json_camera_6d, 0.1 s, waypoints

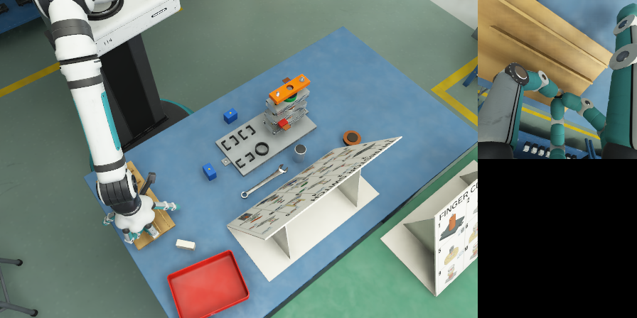R -263 184 1038, 1 49 87, 23 85 -47, 10, tips 0 -13 132, 98 -32 141, 8 11 132, -7 10 132, -101 -33 139. Base. Camera 1025, 0 -49 -87
{"arm": {"position": [-0.263, 0.184, 1.038], "rotation": [0.972, -0.207, 0.109, 0.234, 0.849, -0.474], "gripper": 0.010, "thumb": [0.000, -0.013, 0.132], "index": [0.098, -0.032, 0.141], "middle": [0.008, 0.011, 0.132], "ring": [-0.007, 0.010, 0.132], "little": [-0.101, -0.033, 0.139]}, "base": [0.000, 0.000, 0.000]}

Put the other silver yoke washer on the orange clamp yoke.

{"arm": {"position": [-0.193, 0.111, 1.030], "rotation": [0.918, -0.346, 0.195, 0.397, 0.799, -0.451], "gripper": 0.000, "thumb": [0.000, -0.010, 0.131], "index": [0.096, -0.032, 0.142], "middle": [0.006, 0.009, 0.131], "ring": [-0.005, 0.008, 0.131], "little": [-0.098, -0.032, 0.141]}, "base": [-0.001, 0.000, 0.000]}
